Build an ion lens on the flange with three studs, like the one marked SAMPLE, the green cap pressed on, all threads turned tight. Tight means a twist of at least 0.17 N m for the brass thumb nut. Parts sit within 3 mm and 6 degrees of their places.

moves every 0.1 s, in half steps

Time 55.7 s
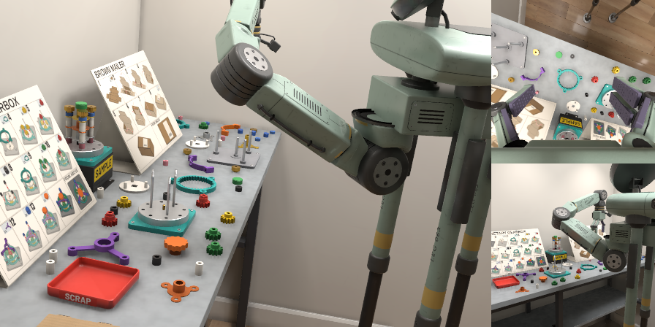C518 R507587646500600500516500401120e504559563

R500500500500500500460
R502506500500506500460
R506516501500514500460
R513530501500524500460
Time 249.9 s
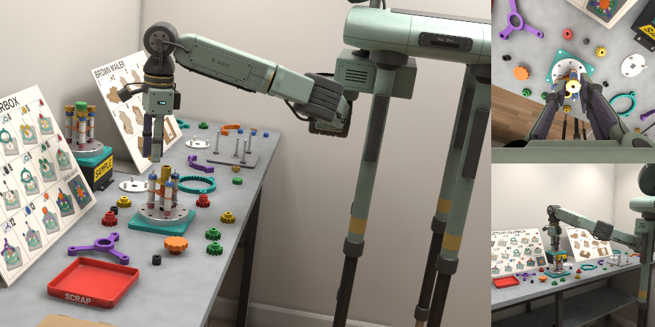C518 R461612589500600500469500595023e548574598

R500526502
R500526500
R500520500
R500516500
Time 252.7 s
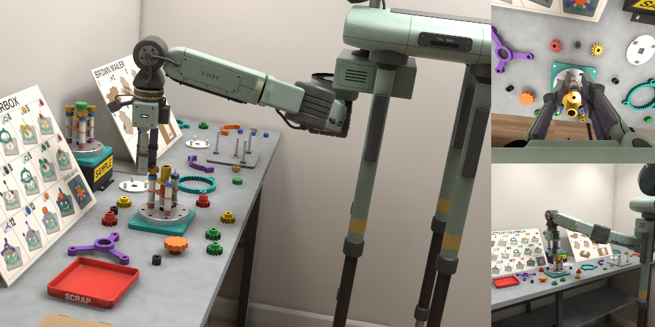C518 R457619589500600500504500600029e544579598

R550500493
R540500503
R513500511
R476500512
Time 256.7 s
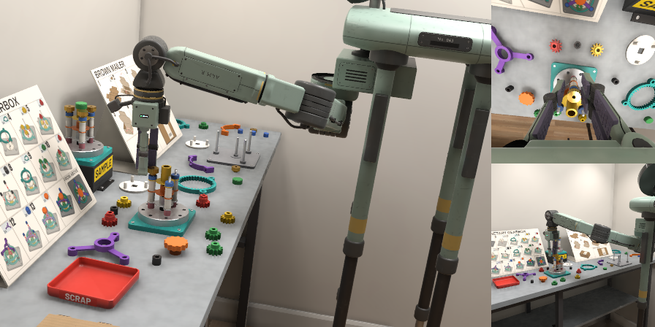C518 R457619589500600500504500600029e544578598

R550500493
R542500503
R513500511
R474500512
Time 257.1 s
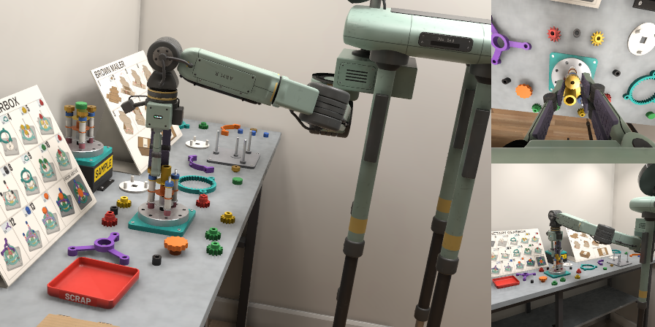C518 R463619590500600500504500600028e551578596

R450500505
R458500497
R487500489
R527500485
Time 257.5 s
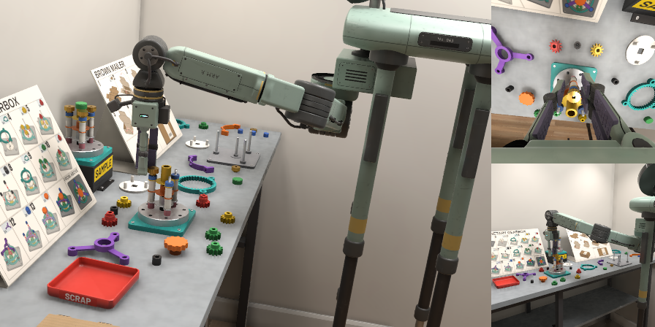C518 R457619589500600500504500600029e544578598

R552500492
R544500502
R513500511
R474500512
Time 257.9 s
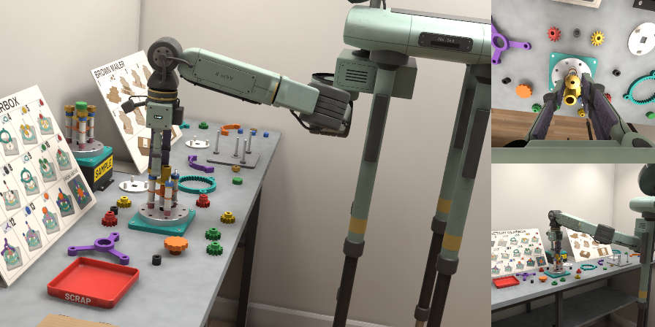C518 R463619590500600500504500600028e551578596

R448500508
R460500505
R484500504
hold
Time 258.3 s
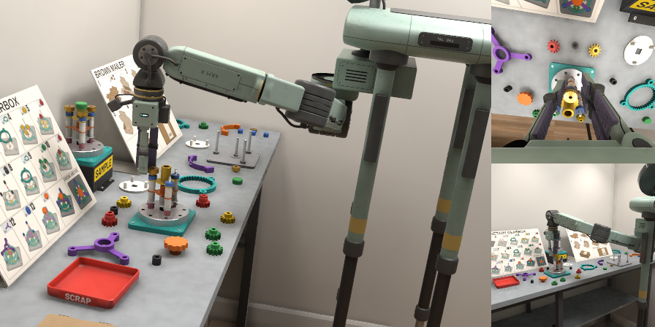C518 R456619591500600500504500600028e544578598

hold
R500500490
R504500483
R527500485
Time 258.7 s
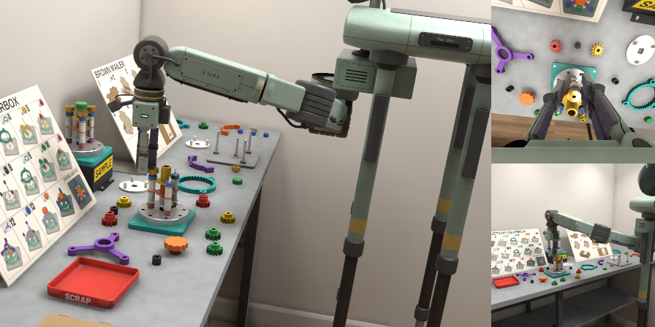C518 R457619589500600500504500600029e544578598

R550502495
R544500502
R515500511
R474500512
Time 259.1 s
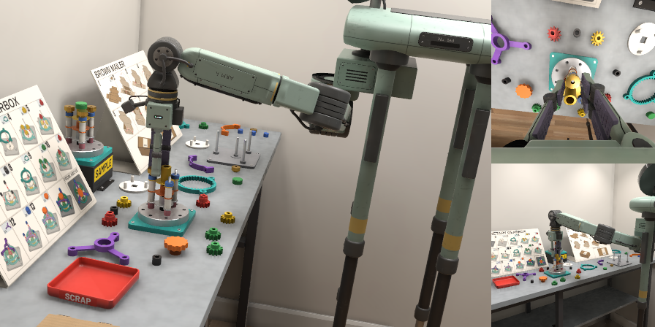C518 R463619590499600500504500600028e551578596

R448500508
R460500497
R489500486
R527500485
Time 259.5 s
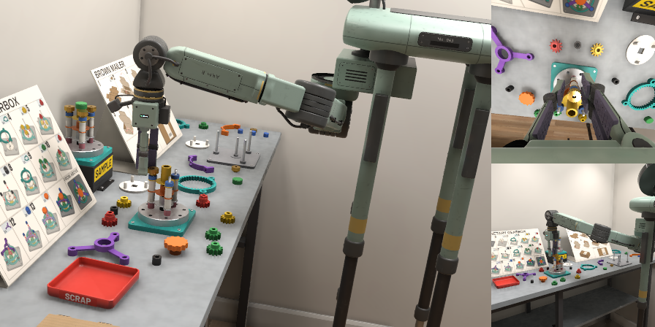C518 R456619589500600500504500600029e544578598

R550500495
R542500503e540510487
R513500511e513506495
R474500512
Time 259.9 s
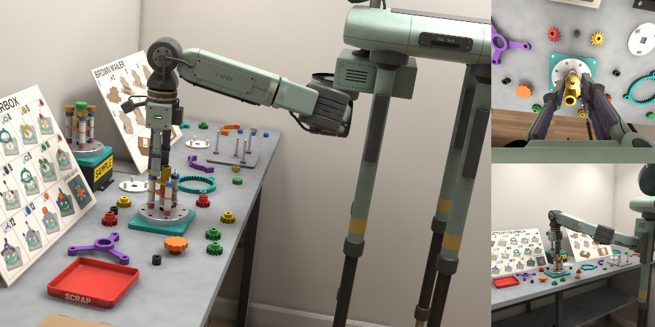C518 R462619590500600500504500600029e551579595

R450500505
R460500497
R491500486
R527498485
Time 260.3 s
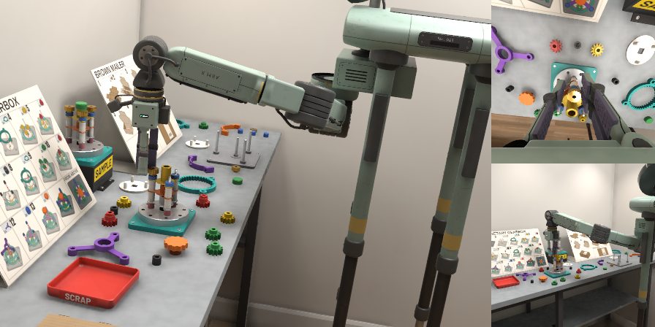C518 R457619589500600500504500600029e544579598

R550500495
R542500503
R513500511
R474500512
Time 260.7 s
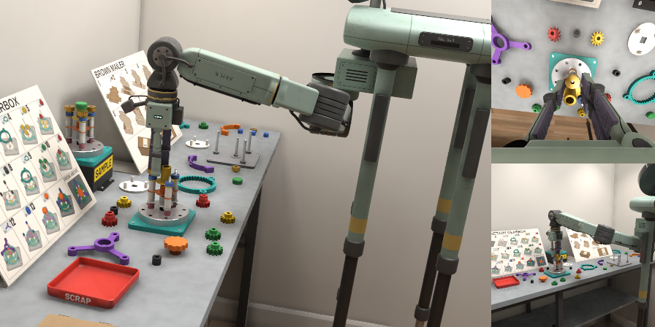C518 R462619590500600500504500600029e551579595

R450500505
R460502497
R489500488
R527500485
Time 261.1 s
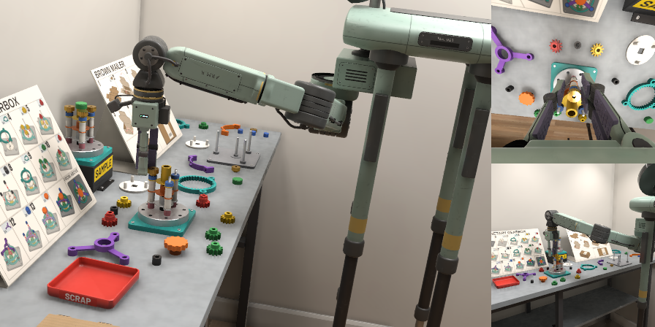C518 R456619589500600500504500600028e544578598

R552500492
R542500503
R515500511500496500500
R488500509500484500500
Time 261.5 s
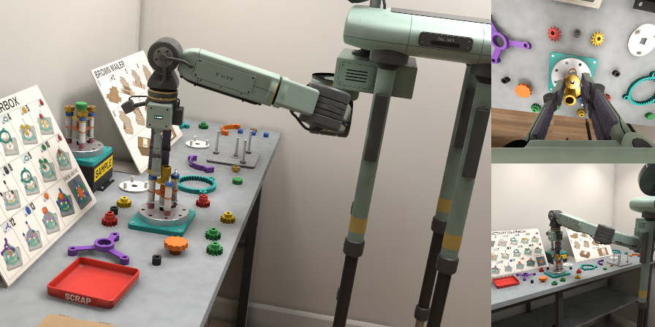C518 R463619590499600500502500600028e551579595

R474500502500470500500
R481500496500462500500
R492500494500462500500
R501500496500476500500
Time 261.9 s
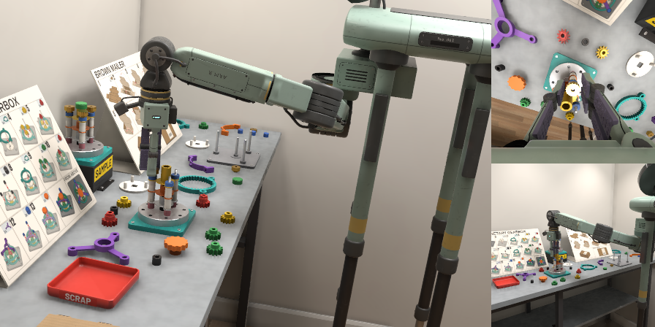C518 R460619589500600500477500597028e548577597

hold
R500500500
R500500500500500500485
hold
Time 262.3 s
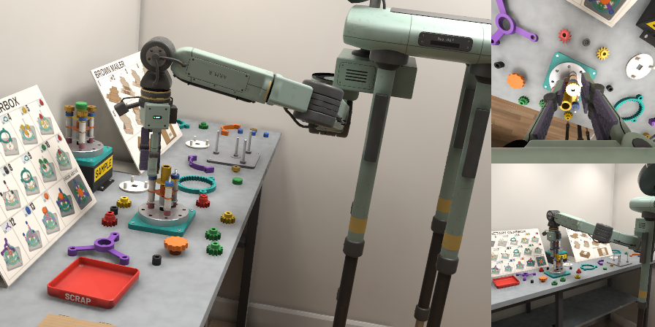C518 R460619589500600500474500596025e548577597

hold
hold
hold
hold
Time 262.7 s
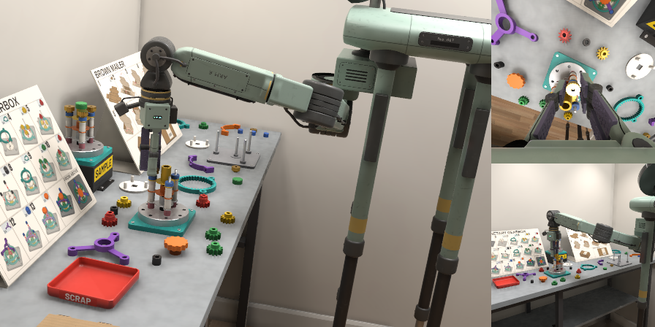C518 R460619589500600500474500596024e548577597

R500500500500504500500
R500500500500516500500
R500500500500528500500
R500500500500536500500
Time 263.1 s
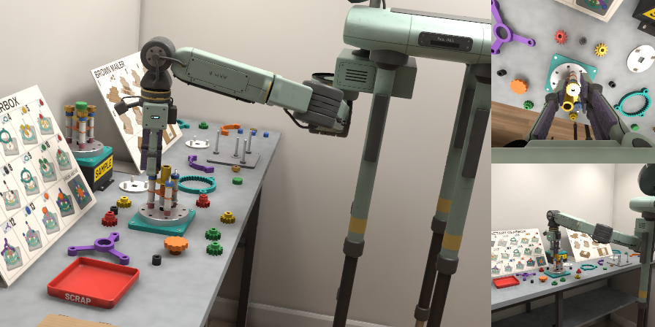C518 R460619589500600500488500599024e548578597

R498500500500538500500
R500500500500536500500
R500500500500532500500
R500500500500520500500
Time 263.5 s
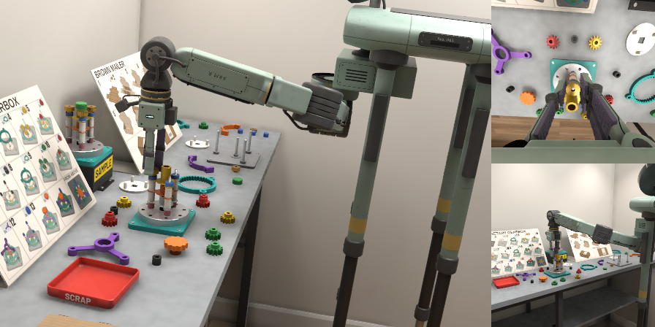C518 R460619590500600500513500599023e548579596

hold
hold
R500500500500514500500
R500500500500530500500
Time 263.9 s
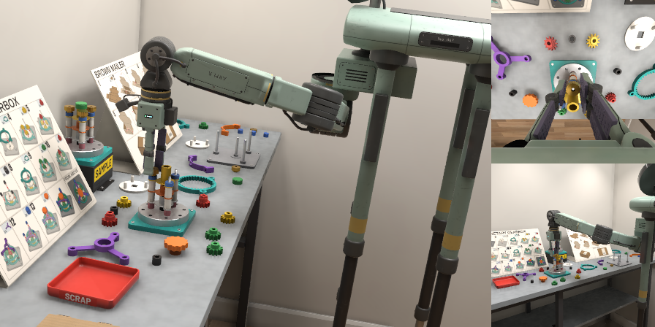C518 R460619590500600500518500598023e548579596

R500500500500534500500
R500500500500528500500
R500500500500518500500
hold
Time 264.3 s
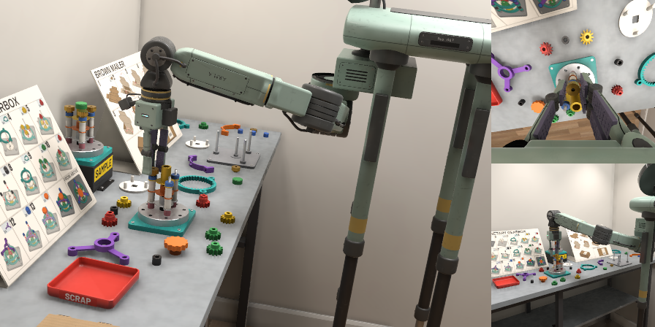C518 R460619590500600500537500593023e548580596

hold
R500500498500500500510
R500500498500500500505
hold
